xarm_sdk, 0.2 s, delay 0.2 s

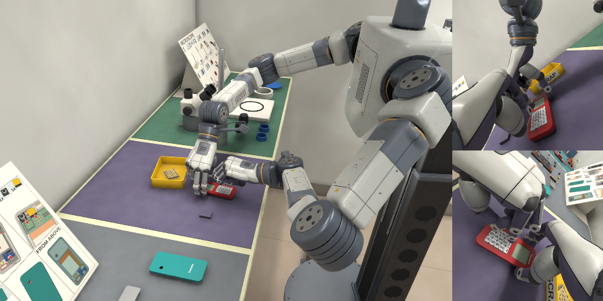R 530 41 18, 2 1 -100, 24 97 2, 45, tips 16 15 125, 24 76 126, 6 76 126, -10 43 56, -22 41 51. L 485 54 44, 59 -16 -79, -77 21 -61, 0, tips 21 -44 81, 18 -44 123, 6 -44 74, -10 -40 66, -22 -39 60. Base. Camera 435 896 665, 4 -85 -52, -100 -6 2
right.set_servo_cartesian([530.0, 41.2, 17.7, 179.1, 1.2, 165.9])
right.set_gripper_position(403)
right.move_thumb(15.6, 15.1, 124.6)
right.move_index(24.3, 75.6, 125.5)
right.move_middle(6.1, 75.6, 126.0)
right.move_ring(-10.0, 43.0, 55.9)
right.move_little(-22.0, 41.4, 50.8)
left.set_servo_cartesian([484.9, 54.3, 44.2, -142.6, 0.0, -105.0])
left.set_gripper_position(0)
left.move_thumb(21.1, -43.6, 80.5)
left.move_index(17.8, -44.4, 123.3)
left.move_middle(6.0, -43.8, 74.4)
left.move_ring(-10.2, -40.0, 66.4)
left.move_little(-22.3, -38.6, 59.7)
base.move(0.0, 0.0, 0.0)

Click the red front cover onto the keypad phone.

right.set_servo_cartesian([529.6, 41.2, 23.0, 179.0, 1.2, 165.9])
right.set_gripper_position(268)
right.move_thumb(18.5, 46.1, 117.4)
right.move_index(22.0, 59.9, 122.4)
right.move_middle(5.8, 60.3, 121.0)
right.move_ring(-10.3, 42.4, 56.2)
right.move_little(-21.5, 41.5, 51.1)
left.set_servo_cartesian([432.1, 68.7, 67.2, -146.0, 0.0, -105.1])
left.move_thumb(22.0, -44.2, 80.8)
left.move_index(16.8, -48.2, 125.2)
left.move_middle(6.0, -43.8, 74.3)
left.move_ring(-10.2, -40.0, 66.3)
left.move_little(-22.0, -39.2, 59.3)
base.move(-0.1, -0.2, 0.0)
